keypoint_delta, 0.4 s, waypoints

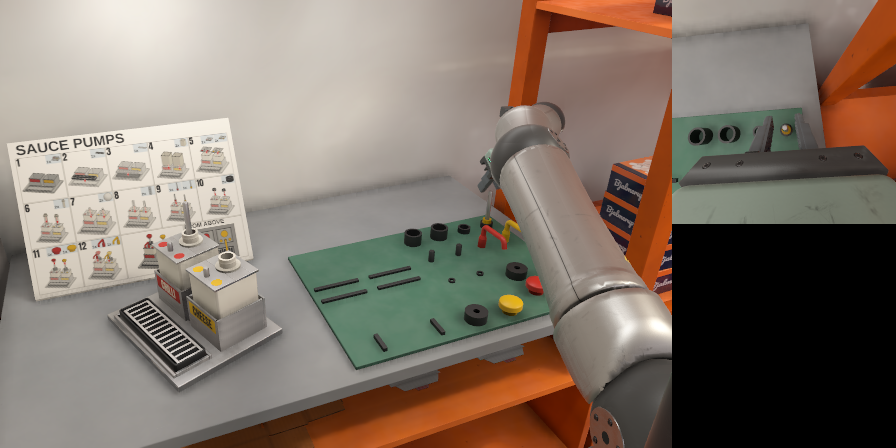R 338 545 1165, -21 82 53, 93 0 37, 30. Camera 1458, 0 48 88, 100 1 0

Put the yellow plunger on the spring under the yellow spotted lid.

R500527500
